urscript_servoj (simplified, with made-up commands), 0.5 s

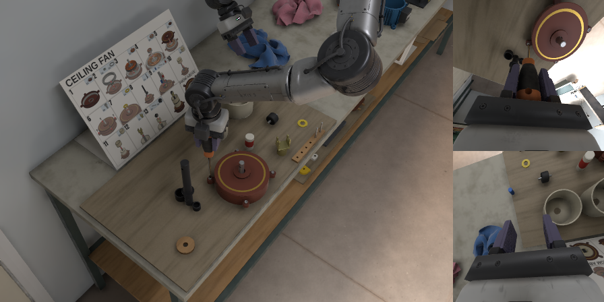R joints -16 -2 -21 104 34 -96 82, 210 4 179, -33 58 -75, 87 50 0, 50. L joints 38 55 -73 92 59 -66 95, 434 360 205, -1 0 -100, -83 56 0, 33. Torso joints 670. Base. Camera 615 1105 1105, -19 -60 -78, -96 30 0
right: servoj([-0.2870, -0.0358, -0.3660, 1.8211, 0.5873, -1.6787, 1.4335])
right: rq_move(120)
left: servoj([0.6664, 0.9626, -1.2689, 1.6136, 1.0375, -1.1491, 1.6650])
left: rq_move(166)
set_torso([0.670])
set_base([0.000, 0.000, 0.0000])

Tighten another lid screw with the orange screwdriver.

right: servoj([-0.2878, -0.0355, -0.3659, 1.8233, 0.5873, -1.6798, 1.4343])
left: servoj([0.6609, 0.9569, -1.2666, 1.6056, 1.0286, -1.1458, 1.8382])
left: rq_move(255)
